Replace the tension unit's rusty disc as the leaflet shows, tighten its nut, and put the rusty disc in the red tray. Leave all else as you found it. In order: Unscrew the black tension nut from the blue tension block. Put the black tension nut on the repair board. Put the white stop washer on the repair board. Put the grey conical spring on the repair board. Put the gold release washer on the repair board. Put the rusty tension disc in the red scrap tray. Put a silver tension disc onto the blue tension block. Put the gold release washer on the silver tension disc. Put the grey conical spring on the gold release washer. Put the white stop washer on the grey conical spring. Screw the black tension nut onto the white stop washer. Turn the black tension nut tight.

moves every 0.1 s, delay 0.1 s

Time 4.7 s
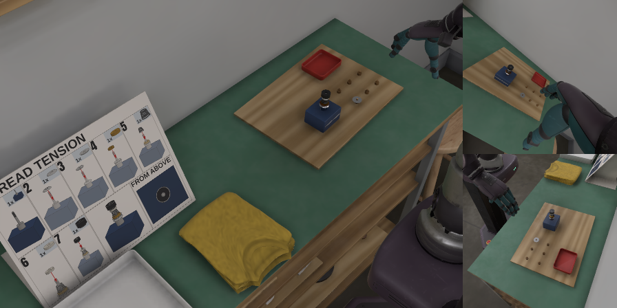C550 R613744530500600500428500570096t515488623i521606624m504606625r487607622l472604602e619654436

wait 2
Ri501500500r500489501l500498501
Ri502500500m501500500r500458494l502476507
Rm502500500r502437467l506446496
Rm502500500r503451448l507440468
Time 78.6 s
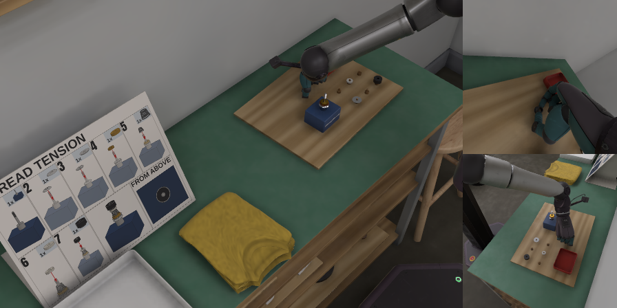C550 R554796560500600500517500599005t518533606i518559608m506545562r490543556l478541551e628698533

Rt500494501i499506500
Rt500493501i499508500m500499505r500498504l500499502
Rt499496500m500498507r500499504l501498505
Rm500499508r500498507l500499504
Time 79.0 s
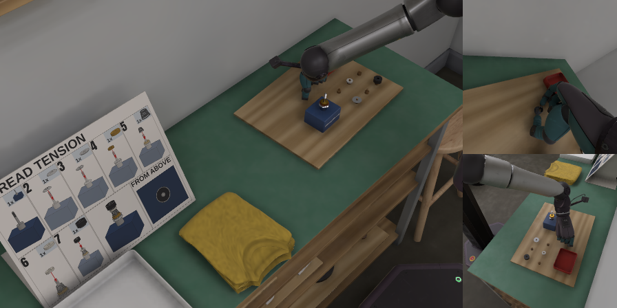C550 R554796560500600500517500599015t518526607i517567608m506544565r490542558l478541553e628698533

R501499500m500500506
R501494500m500500505r500501503l500500502
R501488500r500500502
R501484499r500500502
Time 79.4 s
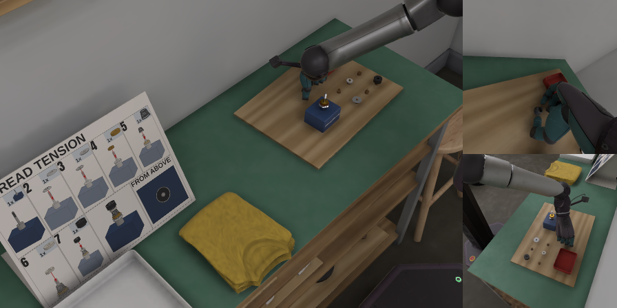C550 R554796560500600500517500599016t517525607i517569608m506543573r490541564l478540557e628698533

R501483499l500500502
R501480499r500500501
R502474497
R504464489l501500501e510478502
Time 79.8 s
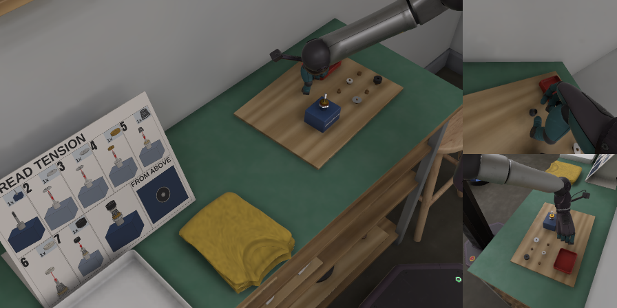C550 R554790560500600500517500599016t517525607i517569608m506543574r490541565l478540559e629694534

R507455480e513473502
R511453466l501499501
R515456455
R518466446
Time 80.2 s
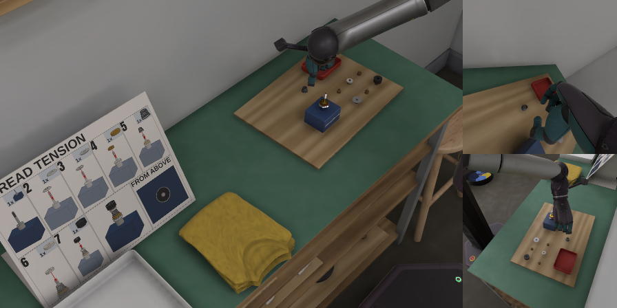C550 R557776553499600500517500599016t517525607i517569608m506543574r490541566l479539560e633685534

R519477444
R516489451e500491498
R513497463e498499499
R508501478
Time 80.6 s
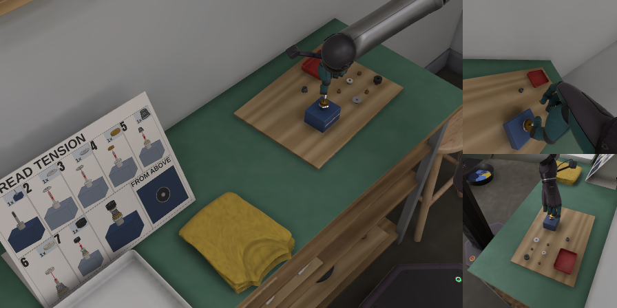C550 R562769536499600500517500599016t517525607i517569608m506543574r490541566l479539560e635677534

R504501489
hold
hold
hold
R501501499
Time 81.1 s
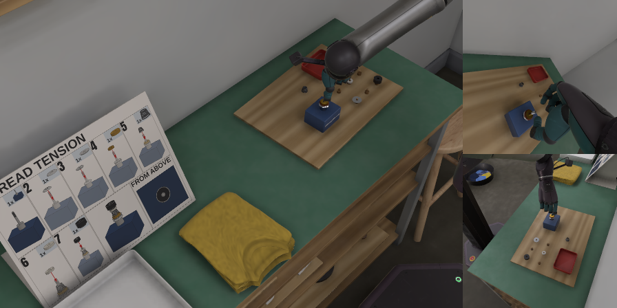C550 R563769532500600500517500599016t517525607i517569608m506543574r490541566l479539560e634678534

R501504499
R501511499
R501518500
R501523500
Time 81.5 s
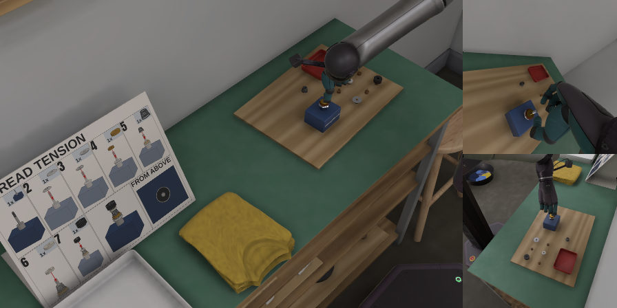C550 R563771532500600500517500599016t517525607i517569608m506543574r490541566l479539560e634679534

R500524499
R500519499
R501514499
hold
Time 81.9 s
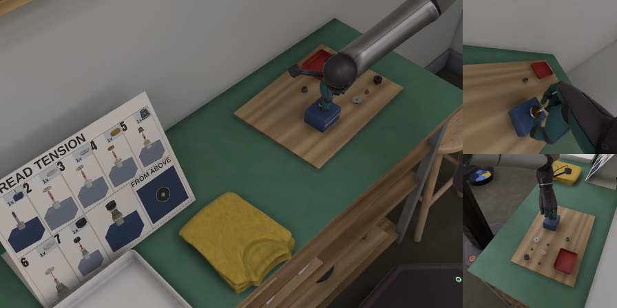C550 R563779532500600500517500599016t517525607i517569608m506543574r490541566l479539560e632683534

hold
hold
hold
Rt501505500i501494500
hold
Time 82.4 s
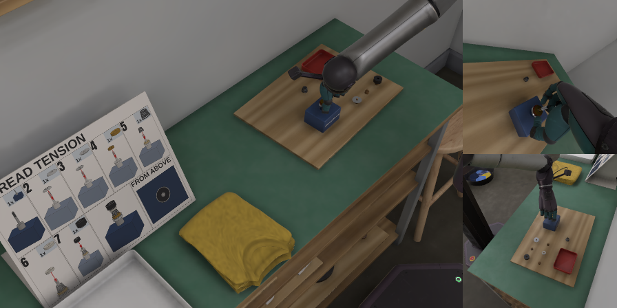C550 R563780532500600500517500599016t517525607i517568608m506543574r490541566l479539560e631684534

Ri500494500
Rt500502500i500494500
Ri501494500
Rt499500499i500499499
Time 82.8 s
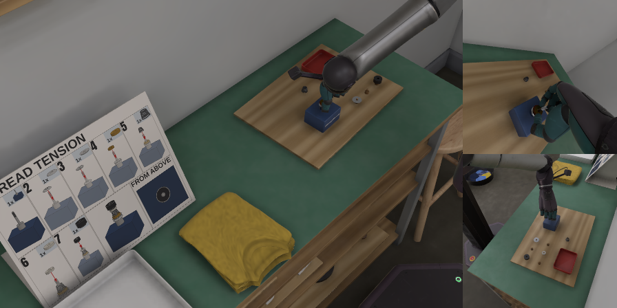C550 R563780532500600500517500599008t518530607i518561609m506543574r490541566l479539560e631684534

Rt500501498i501498498l500500499
Rt500502498i500497498m500500497r500500498l500500498
Rt501503499r500500497l500500497
R500497499t501504499i501494498m500500497r500500497e500502500
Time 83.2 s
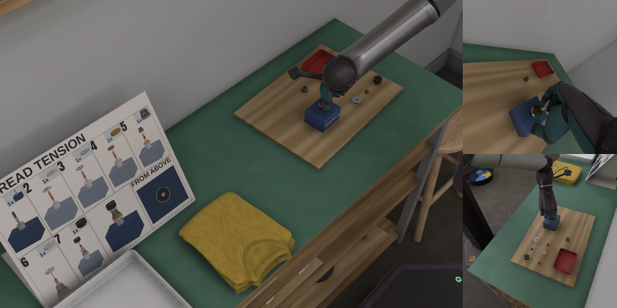C550 R563780532500600500517500599007t517530606i518560608m506543572r490541565l479539558e632684534

R501493499t500505498i501493497m500500497r500500497l501501497e501500500
R501488500t501506497i502491496m500500497r500500497e503496500
R501484500m500500497r500500497l501501498e504492500
R501481500m500500497r500500497l500500498
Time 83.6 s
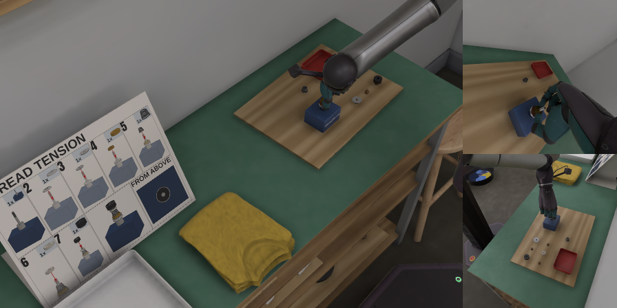C550 R563778532500600500517500599007t518531607i518561609m507544569r490541561l479540555e632684534

R500480499
R500480499m500500497r500501497l500500498
R501481501
R505484507
